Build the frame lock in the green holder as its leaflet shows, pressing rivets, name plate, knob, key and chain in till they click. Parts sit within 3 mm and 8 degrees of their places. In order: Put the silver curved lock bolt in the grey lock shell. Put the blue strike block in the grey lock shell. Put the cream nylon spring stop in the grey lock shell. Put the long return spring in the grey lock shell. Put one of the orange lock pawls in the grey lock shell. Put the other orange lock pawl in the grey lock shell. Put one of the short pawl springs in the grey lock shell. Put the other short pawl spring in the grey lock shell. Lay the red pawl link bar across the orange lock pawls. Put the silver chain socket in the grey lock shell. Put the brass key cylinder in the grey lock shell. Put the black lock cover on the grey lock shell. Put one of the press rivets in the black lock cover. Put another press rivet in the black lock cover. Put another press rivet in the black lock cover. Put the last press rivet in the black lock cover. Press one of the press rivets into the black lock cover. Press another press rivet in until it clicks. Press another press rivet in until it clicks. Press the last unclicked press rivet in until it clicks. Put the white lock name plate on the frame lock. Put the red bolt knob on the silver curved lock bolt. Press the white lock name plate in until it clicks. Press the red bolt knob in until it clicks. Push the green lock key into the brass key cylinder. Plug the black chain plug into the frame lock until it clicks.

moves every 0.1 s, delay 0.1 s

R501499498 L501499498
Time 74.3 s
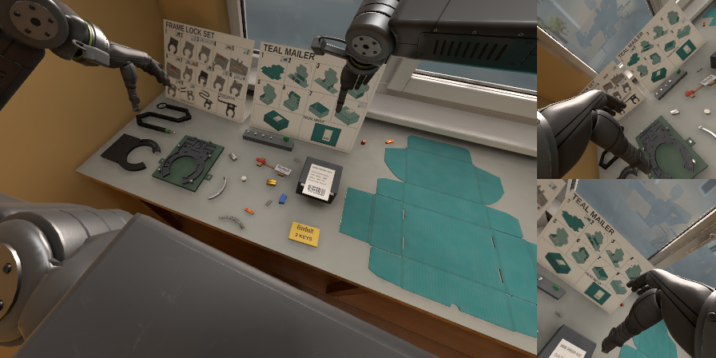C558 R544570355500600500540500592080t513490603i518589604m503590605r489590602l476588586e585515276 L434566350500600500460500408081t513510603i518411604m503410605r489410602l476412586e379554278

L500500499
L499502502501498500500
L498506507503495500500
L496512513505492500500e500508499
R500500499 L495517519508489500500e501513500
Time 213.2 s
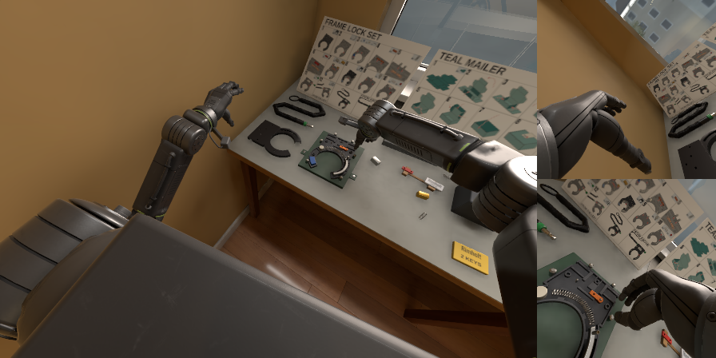C557 R578628369498600497557503582016t513525605i520554606m506554605r492534555l482533549e591561282 L477593375529571564471570435081t513510603i518411604m503410605r489410602l476412586e420617279

B501473518
B501464524
B502456529
B503449533
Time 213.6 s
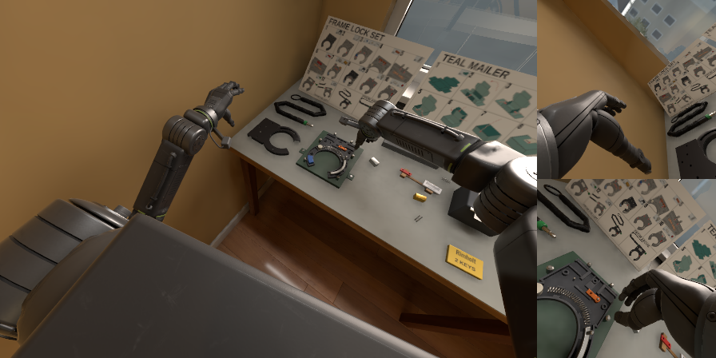C558 R578631365498600497556503583016t513525605i520554606m506554605r492534555l482533549e592564278 L476596368528571564473570434081t513510603i518411604m503410605r489410602l476412586e421620272

B503443537
B503438541
B504434543
B504431545
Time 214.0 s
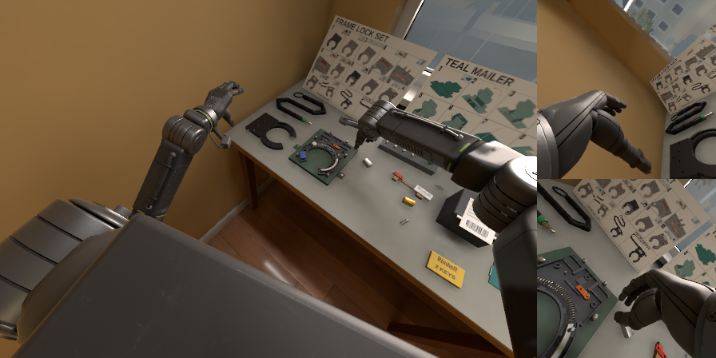C557 R577626369498600497554503584016t513525605i520554606m506554605r492534555l482533549e593560282 L475591370527571565474570434081t513510603i518411604m503410605r489410602l476412586e422615273

B505430546
B505430547
B505430546
B504432544
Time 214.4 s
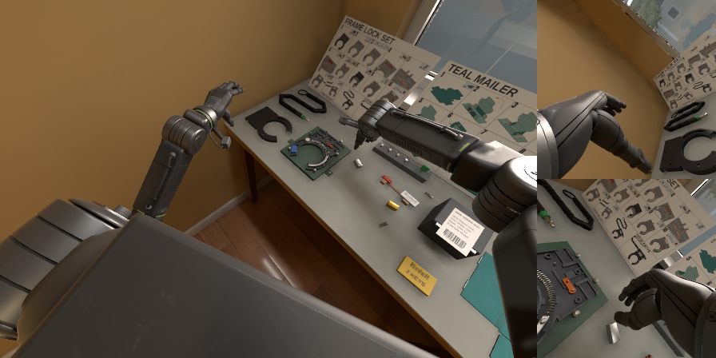C557 R578626366498600497555503584016t513525605i520554606m506554605r492534555l482533549e592560280 L476591369527571565473570434081t513510603i518411604m503410605r489410602l476412586e422616272

B503436542
B503441539
B503447535
B503453531
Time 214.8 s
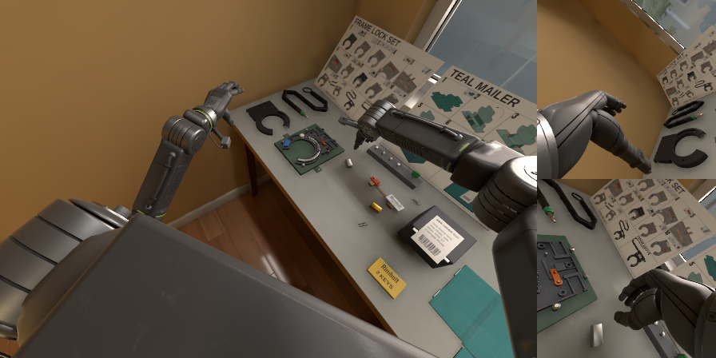C557 R578625367498600497556503583016t513525605i520554606m506554605r492534555l482533549e591559280 L477590370528571565472570435081t513510603i518411604m503410605r489410602l476412586e421615274

B502461526
B501469520
B500478514
B500487509
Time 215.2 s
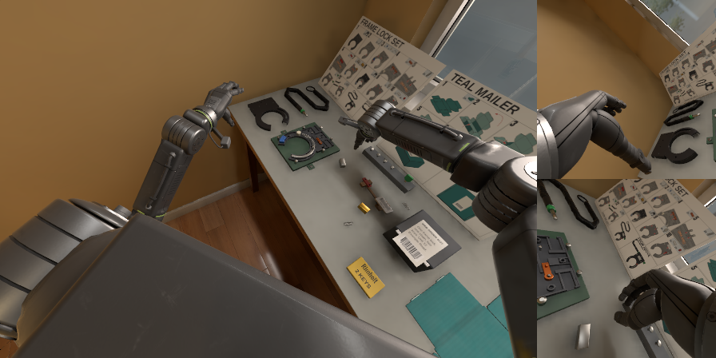C558 R580627366498600497556504583016t513525605i520554606m506554605r492534555l482533549e592560279 L478592370528571564472570435081t513510603i518411604m503410605r489410602l476412586e422616275

hold
hold
hold
hold
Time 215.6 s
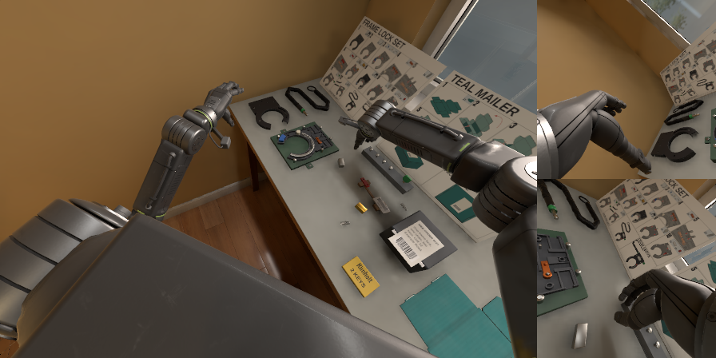C558 R576627366498600497556503582016t513525605i520554606m506554605r492534555l482533549e589560279 L475592371529571564472570435081t513510603i518411604m503410605r489410602l476412586e418616275

hold
R505492491t500499500i500501500m500502500
R509486483t500498500i500502500
R516479472501499500500m500502500
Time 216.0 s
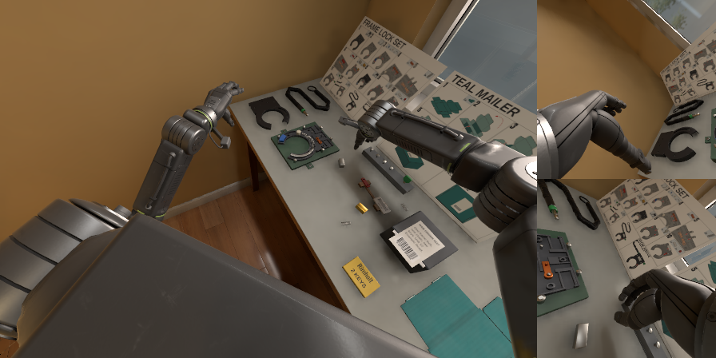C558 R577626366498600497557503582017t513525605i520554606m506554605r492534555l482533549e590560279 L475592371529571564472570435081t513510603i518411604m503410605r489410602l476412586e419616275

R523476462t500498500
R531478453501499500500
R537483447500498500500e545484454
R541490444500498500500e543488448
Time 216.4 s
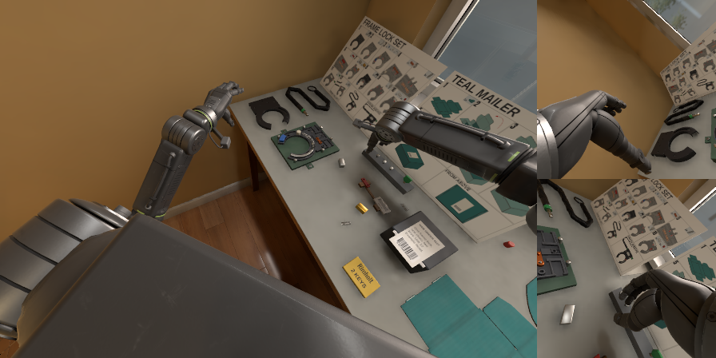C558 R583619355499600499556502583021t512522605i520556606m506556605r492534555l482533549e603555269 L475592371529571564472570435081t513510603i518411604m503410605r489410602l476412586e419616275

R543494443e539491444
R544498442500499499500e535493441
R544499443500499499500
R544500443
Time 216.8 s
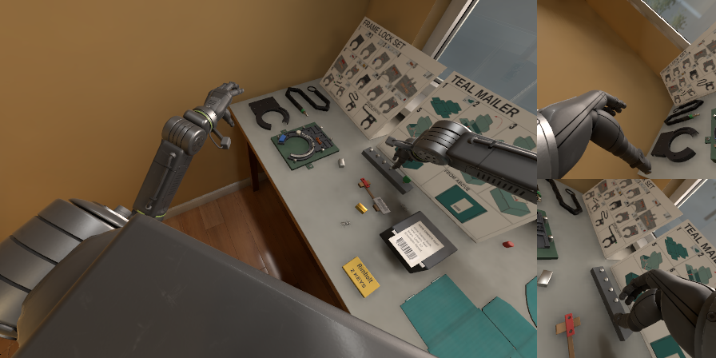C558 R597617337499600500554501584021t512522605i520556606m506556605r492534555l482533549e616552251 L475592371529571564472570435081t513510603i518411604m503410605r489410602l476412586e418616275

R544499443500498500500
R545499443
R545499443
R544500443500499500500e505499436
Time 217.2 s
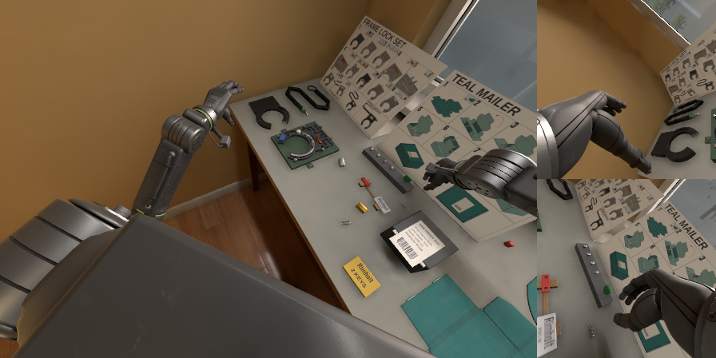C557 R614615320500600501552500585021t512522605i520556606m506556605r492534555l482533549e627550230 L477591372529571564472570435081t513510603i518411604m503410605r489410602l476412586e421615277

R544500443501499499500e501497436
R544500444501499499500
R544500444501499499500
R544500445
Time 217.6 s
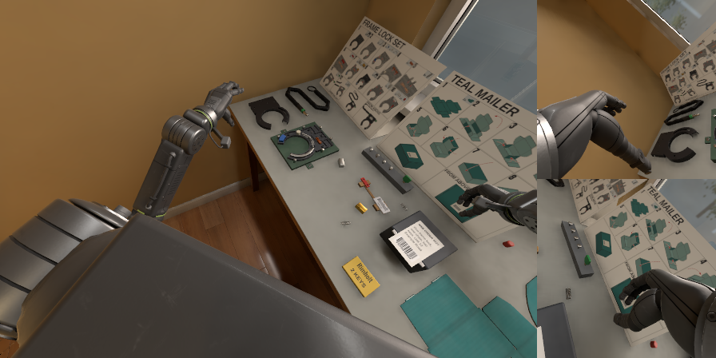C558 R627617299501600502552498586021t512522605i520556606m506556605r492534555l482533549e625551207 L475592371529571564472570435081t513510603i518411604m503410605r489410602l476412586e418616276

R546500447501498499500
R550502451
R553504455
R558507462501499500500
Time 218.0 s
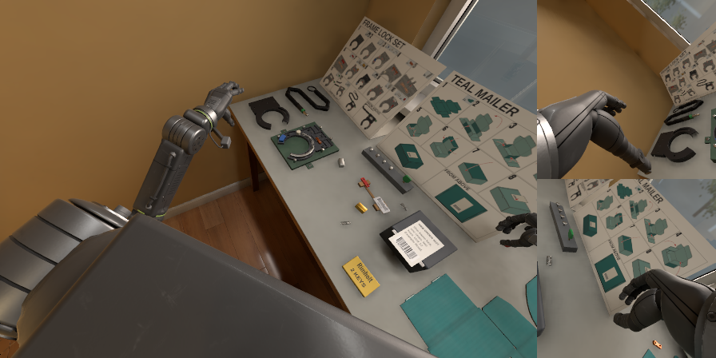C558 R643617282501600503550497587021t512522605i520556606m506556605r492534555l482533549e620551189 L475592371529571564472570435081t513510603i518411604m503410605r489410602l476412586e418616276

R561508468501499499500
R564511476501498499500
R566513482
R567515487
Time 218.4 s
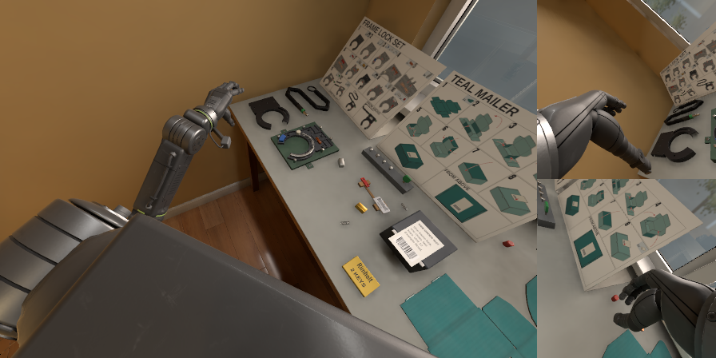C558 R663620270501600504549497587021t512522605i520556606m506556605r492534555l482533549e619552186 L475592371529571564472570435081t513510603i518411604m503410605r489410602l476412586e418616276

R566517491501499498500
R561520494
R552522497501499497500
R537525500501499498500
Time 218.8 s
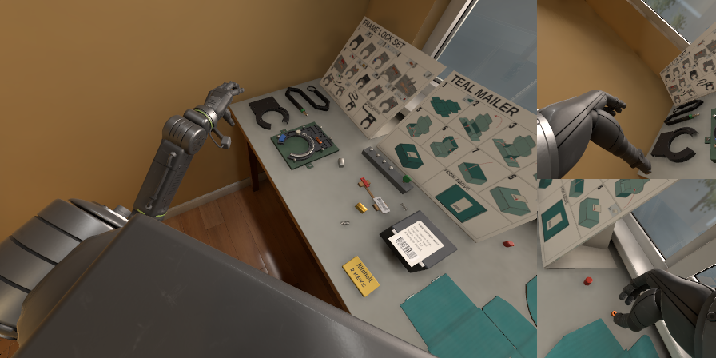C558 R685626266501600504547496588021t512522605i520556606m506556605r492534555l482533549e623554200 L475592371529571564472570435081t513510603i518411604m503410605r489410602l476412586e418616276

R523527502501499498500
R511524503
R504519502
R500512501
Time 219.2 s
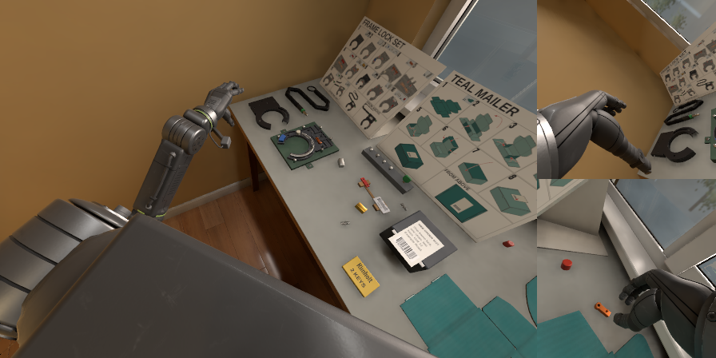C558 R696635266502600506546494588021t512522605i520556606m506556605r492534555l482533549e623564215 L475592371529571564472570435081t513510603i518411604m503410605r489410602l476412586e418616276

hold
hold
hold
hold
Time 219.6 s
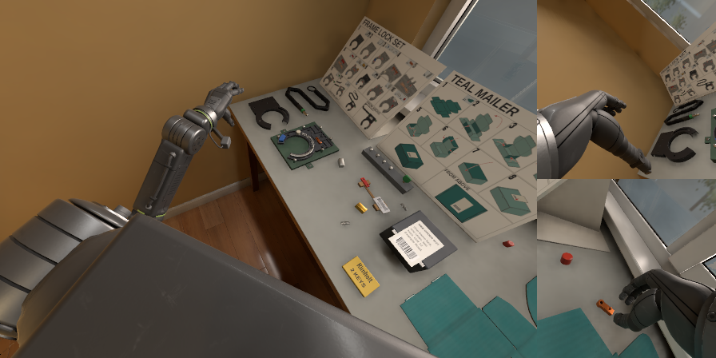C558 R696638267503600506546494588021t512522605i520556606m506556605r492534555l482533549e623567219 L475592371529571564472570435081t513510603i518411604m503410605r489410602l476412586e418616276

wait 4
R497498500
hold
R497498500
hold
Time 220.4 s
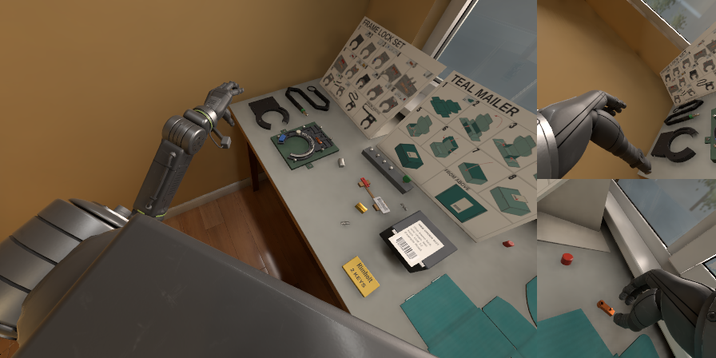C558 R696638267503600506546494588021t512522605i520556606m506556605r492534555l482533549e623567218 L475592371529571564472570435081t513510603i518411604m503410605r489410602l476412586e418616276

hold
hold
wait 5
R495502501
R492506502
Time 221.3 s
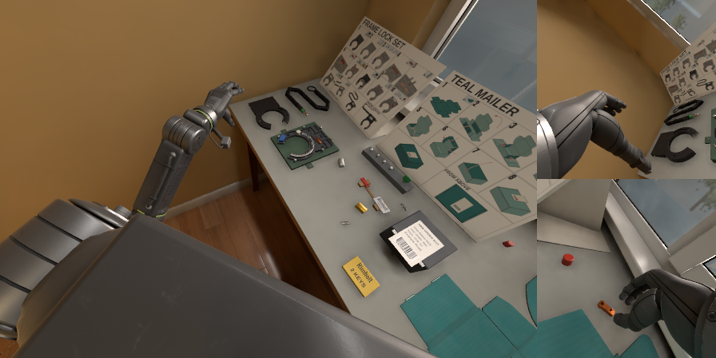C558 R696638267503600506546494588021t512522605i520556606m506556605r492534555l482533549e623567217 L475592371529571564472570435081t513510603i518411604m503410605r489410602l476412586e418616276

R490511502
R491514502e497509497
R494512501e496512499
R497509500
